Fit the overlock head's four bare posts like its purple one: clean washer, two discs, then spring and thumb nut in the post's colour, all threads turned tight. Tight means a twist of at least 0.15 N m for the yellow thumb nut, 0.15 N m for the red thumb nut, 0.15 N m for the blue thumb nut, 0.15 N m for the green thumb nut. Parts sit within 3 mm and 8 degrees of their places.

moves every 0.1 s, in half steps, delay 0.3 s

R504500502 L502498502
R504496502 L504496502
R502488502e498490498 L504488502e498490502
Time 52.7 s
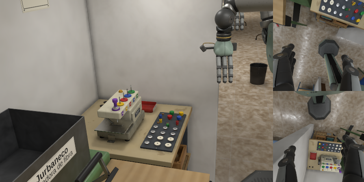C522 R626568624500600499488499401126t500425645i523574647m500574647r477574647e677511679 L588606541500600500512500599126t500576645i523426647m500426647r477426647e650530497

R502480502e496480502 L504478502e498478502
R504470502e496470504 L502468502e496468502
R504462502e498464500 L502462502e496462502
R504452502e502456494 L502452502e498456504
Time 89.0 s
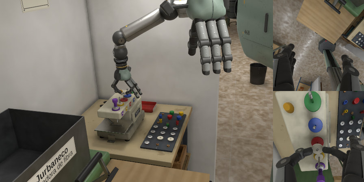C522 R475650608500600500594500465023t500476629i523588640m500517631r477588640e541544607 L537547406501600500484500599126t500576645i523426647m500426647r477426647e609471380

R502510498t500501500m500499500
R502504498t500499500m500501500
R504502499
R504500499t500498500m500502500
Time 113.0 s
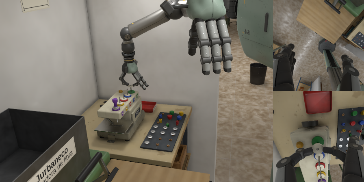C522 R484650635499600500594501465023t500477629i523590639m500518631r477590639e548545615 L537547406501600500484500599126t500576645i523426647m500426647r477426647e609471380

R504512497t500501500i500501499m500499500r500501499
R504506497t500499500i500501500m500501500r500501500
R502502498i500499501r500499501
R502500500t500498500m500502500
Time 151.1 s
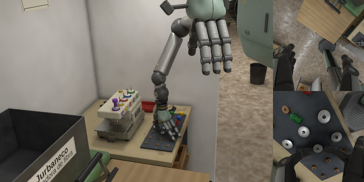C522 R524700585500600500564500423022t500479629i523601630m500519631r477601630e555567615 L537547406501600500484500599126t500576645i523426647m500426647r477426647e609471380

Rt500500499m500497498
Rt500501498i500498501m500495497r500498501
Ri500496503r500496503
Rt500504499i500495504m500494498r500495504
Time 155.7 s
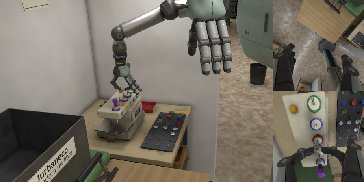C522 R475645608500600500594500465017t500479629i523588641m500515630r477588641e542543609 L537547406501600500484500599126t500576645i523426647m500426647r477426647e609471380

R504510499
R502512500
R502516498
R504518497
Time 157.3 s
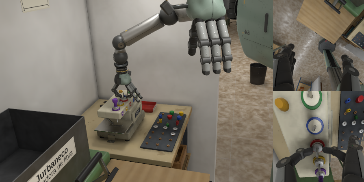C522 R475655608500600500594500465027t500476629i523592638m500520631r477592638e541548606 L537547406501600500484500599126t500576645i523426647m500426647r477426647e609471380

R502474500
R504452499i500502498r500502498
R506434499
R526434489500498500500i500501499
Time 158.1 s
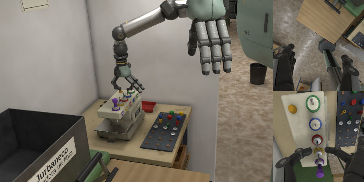C522 R478641606499600500594501466031t500475629i523602629m500523631r477602629e548540615 L537547406501600500484500599126t500576645i523426647m500426647r477426647e609471380

R585552463500494498500
R581560464500494500500
R577562465498494500500
R579564466
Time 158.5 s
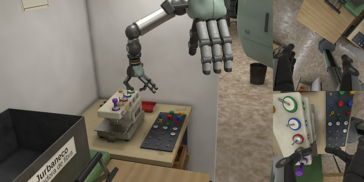C522 R497645598499600500595501469031t500475629i523603629m500523631r477602629e558541624 L537547406501600500484500599126t500576645i523426647m500426647r477426647e609471380

R579564466500496500500
R577564467500494500500
R575562467500494500500
R573564467498494500500
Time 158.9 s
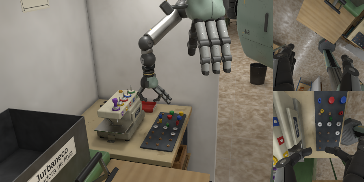C522 R514660591499600500596501473031t500475629i523603629m500523631r477602629e563546626 L537547406501600500484500599126t500576645i523426647m500426647r477426647e609471380

R571570468498494500500
R560570474500496500500e487534484
R541564482500496500500e480530480
R521552492500494500500
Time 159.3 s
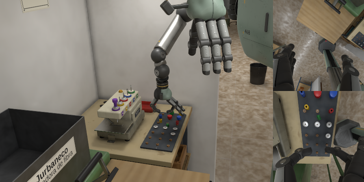C522 R529674584500600500597500477031t500475629i523603629m500523631r477602629e563552625 L537547406501600500484500599126t500576645i523426647m500426647r477426647e608471380

R509536496
R504522499498496500500
R502512500
hold
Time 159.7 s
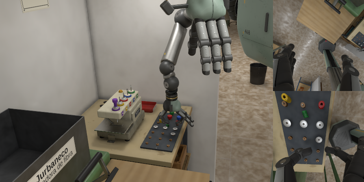C522 R537688581500600500598500481031t500475629i523603629m500523631r477602629e560558621 L537547406501600500484500599126t500576645i523426647m500426647r477426647e608471380

hold
R502498500
hold
hold
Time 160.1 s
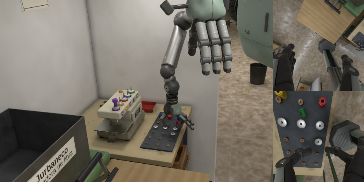C522 R537690580500600499598500482031t500475629i523603629m500523631r477602629e560559621 L537547406501600500484500599126t500576645i523426647m500426647r477426647e608471380

R502512500
R504526499
R504530499
R504528499
R502524500
R502518500t500502500m500498500
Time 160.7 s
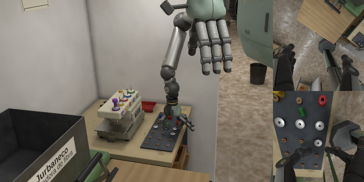C522 R537694580500600499598500482031t500475629i523603629m500523631r477602629e559562619 L537547406501600500484500599126t500576645i523426647m500426647r477426647e608471380

R502512500t500505500m500495500
R502506500
R502502500t500504500m500495500
Rt500503500m500495500
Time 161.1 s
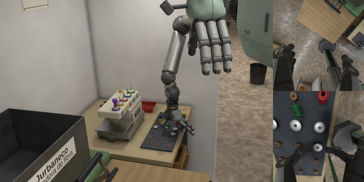C522 R537699580500600500598500482029t500475629i523603629m500523631r477602629e558565617 L537547406501600500484500599126t500576645i523426647m500426647r477426647e608471380

Rt500503500m500495500
Rt500503500m500495500
Rt500500499m500498499
Rt500502498i500497503m500495497r500497503
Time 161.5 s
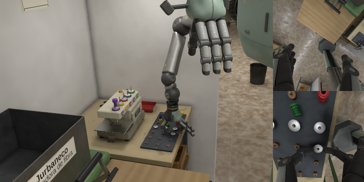C522 R537700580500600500598500482019t500480629i523603629m500517631r477602629e557565617 L537547406501600500484500599126t500576645i523426647m500426647r477426647e608471380

R502500500t500504496i500494505m500492495r500494505
Rr500494505
Rt500505497i500494505m500492496r500494505
R502494500t500505498i500494505m500493497r500494505
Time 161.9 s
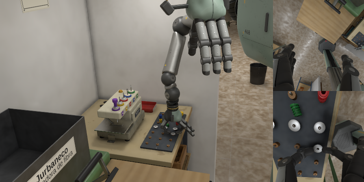C522 R537700580500600500598500482019t500479629i523601631m500516631r477600631e558565617 L537547406501600500484500599126t500576645i523426647m500426647r477426647e608471380

R502490500t500504498i500493505r500493505
R502484500i500493505m500494498r500493505
R502478500t500504499
R500468500500502500500i500496502m500495498r500496503
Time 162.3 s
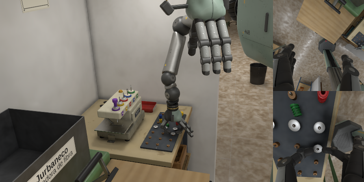C522 R537699580500600500598500482019t500479629i523594637m500516631r477593637e558565617 L537547406501600500484500599126t500576645i523426647m500426647r477426647e608471380

R496456503502504500500t500503499i500498501r500498501
R484440513502504500500r500500499
R466426525500504500500i500498501r500503498
R452424534500506500500r500500499e512454522
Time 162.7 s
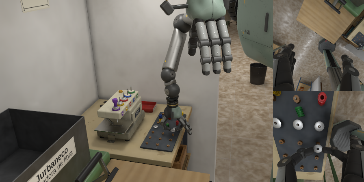C522 R537693581500600500598500481019t500479629i523587641m500516631r477588641e559561620 L537547406501600500484500599126t500576645i523426647m500426647r477426647e608471380

R446430539500506500500r500497501e507458515
R443430540500504500500r500498501
R443430542500504500500r500499501
R443430542500504500500
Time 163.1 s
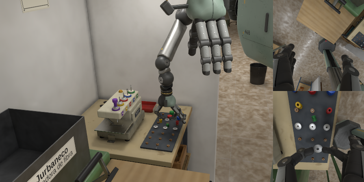C522 R527677588499600500597501477019t500479629i523586641m500516631r477587640e563551625 L537547406501600500484500599126t500576645i523426647m500426647r477426647e608471380

R443430542502504500500
R441428542502506500500
R443430540
R443432540500504500500
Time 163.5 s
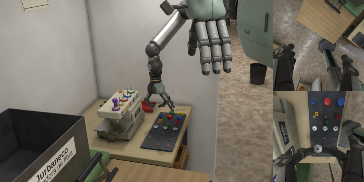C522 R515662597499600500597500474019t500479629i523586641m500516631r477587641e565545628 L537547406501600500484500599126t500576645i523426647m500426647r477426647e608471380

R439434542500504500500
R435442545502504500500i500501499
R430450548502506500500
R428466549
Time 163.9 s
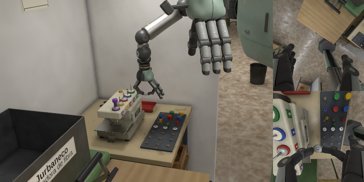C522 R502647606500600499596500471019t500479629i523586641m500516631r477586641e563541627 L537547406501600500484500599126t500576645i523426647m500426647r477426647e608471380

R428478551502504502500
R443488540502506502500
R464496525
R480498514
